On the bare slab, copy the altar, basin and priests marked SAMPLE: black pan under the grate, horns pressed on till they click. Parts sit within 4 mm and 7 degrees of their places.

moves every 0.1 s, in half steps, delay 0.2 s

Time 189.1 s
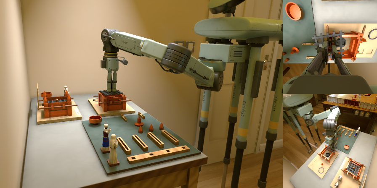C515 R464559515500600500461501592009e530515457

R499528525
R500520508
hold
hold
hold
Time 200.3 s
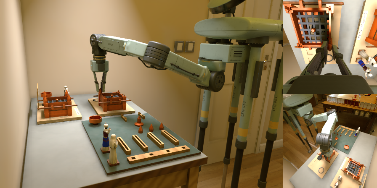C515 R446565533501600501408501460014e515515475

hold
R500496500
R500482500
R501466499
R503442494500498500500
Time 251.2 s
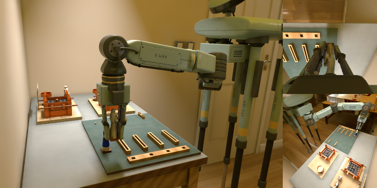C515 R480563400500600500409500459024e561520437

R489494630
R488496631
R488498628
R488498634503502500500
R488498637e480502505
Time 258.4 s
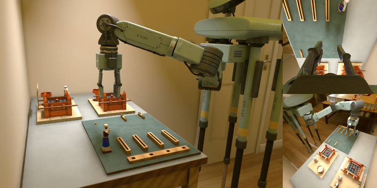C515 R470550446500600501409500458045e556516441

R504522393
R502534408499498501500
R501538436
R498538466
R499528487
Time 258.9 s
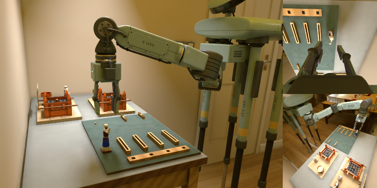C515 R472555417500600501409500457045e556520439

R497514497
hold
hold
hold
R503512500500502500500
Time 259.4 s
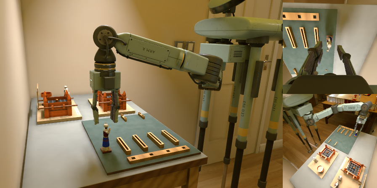C515 R472560414500600500409500457045e556522438

R503526500
R501546499
R500560500
R500566500
R500566500
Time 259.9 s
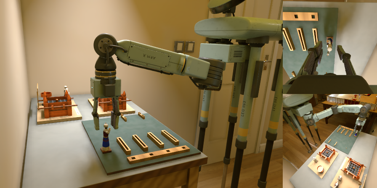C515 R472567414500600500409500458045e558525437

R500562500
R500552500
R501538501500502500500
R500520500
R500510500
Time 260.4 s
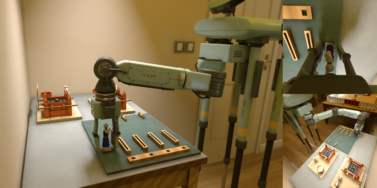C515 R473583414500600500409500458045e560534435

hold
hold
R500498500500500500478
hold
hold
hold
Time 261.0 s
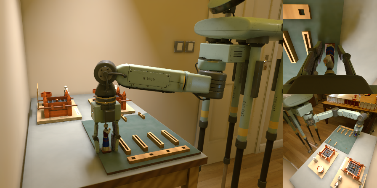C515 R473585414500600500409500459045e560535434

hold
hold
hold
R500500500500500500497
hold
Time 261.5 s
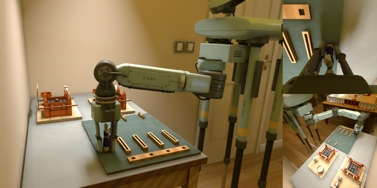C515 R473585414500600500409500459025e560535434

hold
hold
hold
R500484500
R499464501
R500434506
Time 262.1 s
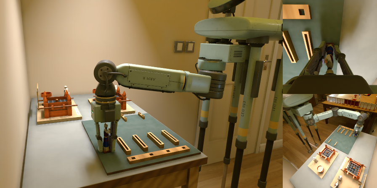C515 R473585414500600500409500459024e560535434

R499410514
R497400538
R495410565
R492446592
R490478613
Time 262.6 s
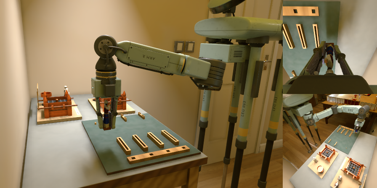C515 R472564420499600500409499459024e559525437

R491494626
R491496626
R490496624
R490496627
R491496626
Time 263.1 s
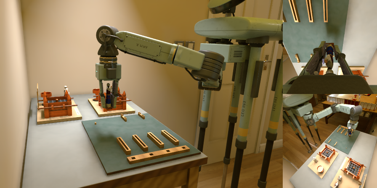C515 R469558451500600499409499459024e557520439

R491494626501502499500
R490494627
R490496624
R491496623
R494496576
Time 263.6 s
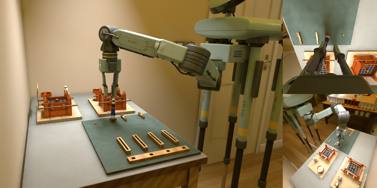C515 R466557485500600499408500460022e546516445

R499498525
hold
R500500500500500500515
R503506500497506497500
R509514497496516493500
